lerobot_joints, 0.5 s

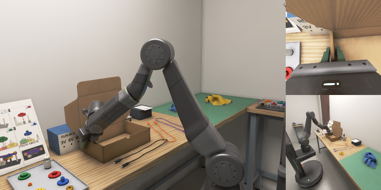R joints -19 37 91 -35 27 56, 669 90 44, 54 -9 -84, -16 -99 0, 21. Torso joints 358. Base. Camera -119 701 476, 58 -79 -20, -81 -58 -4
{"j1.pos": -18.7, "j2.pos": 37.0, "j3.pos": 90.6, "j4.pos": -34.9, "j5.pos": 26.5, "j6.pos": 55.7, "grip.pos": 19, "t1.pos": 357.7, "forward.pos": 0.0, "left.pos": 0.0, "turn_left.pos": 0.0}

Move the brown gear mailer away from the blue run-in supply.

{"j1.pos": -18.8, "j2.pos": 37.1, "j3.pos": 90.2, "j4.pos": -34.3, "j5.pos": 27.0, "j6.pos": 54.9, "grip.pos": 8, "t1.pos": 357.7, "forward.pos": 0.0, "left.pos": 0.0, "turn_left.pos": 0.0}
